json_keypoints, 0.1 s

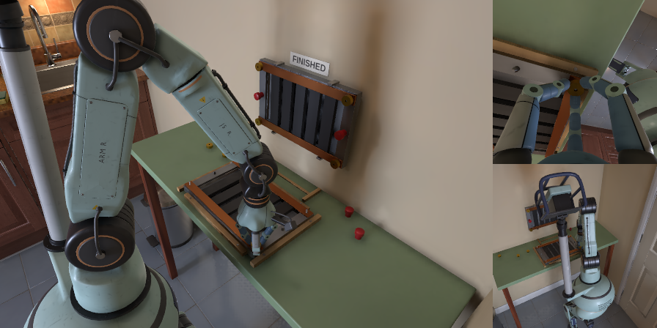R 272 -110 44, 0 0 -100, -98 21 0, 20, tips 0 -17 146, 17 7 147, -15 9 146. Base. Camera -67 -503 677, 50 63 -59, 78 -63 -2
{"arm": {"points": [272.0, -110.3, 163.5, 291.0, -114.2, 43.4, 252.2, -105.7, 43.6], "thumb": [0.0, -17.1, 146.3], "index": [17.5, 7.3, 146.8], "middle": [-14.9, 9.1, 145.7]}, "base": [0.0, 0.0, 0.000]}

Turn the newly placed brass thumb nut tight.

{"arm": {"points": [271.4, -111.2, 164.5, 291.0, -109.7, 44.4, 250.9, -112.2, 44.6], "thumb": [0.0, -19.2, 146.3], "index": [19.0, 7.8, 146.8], "middle": [-16.9, 9.6, 145.7]}, "base": [0.1, 0.0, 0.000]}
